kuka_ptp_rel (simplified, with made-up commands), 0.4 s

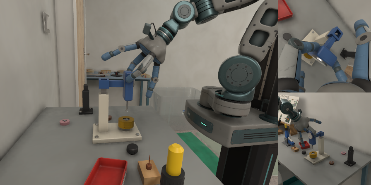R joints -66 105 -24 139 -26 30 71, 462 53 209, 63 -1 -78, 0 -100 1, 43, tips 0 -29 156, 97 0 156, 0 32 157, -98 0 156. Torso joints 532. Base. Camera 564 603 297, -24 -94 -25, -97 23 6

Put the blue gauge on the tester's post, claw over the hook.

PTP_REL {A1 -2.42, A2 1.14, A3 2.94, A4 0.80, A5 1.72, A6 -3.61, A7 -1.24}
GRIP(28.1)
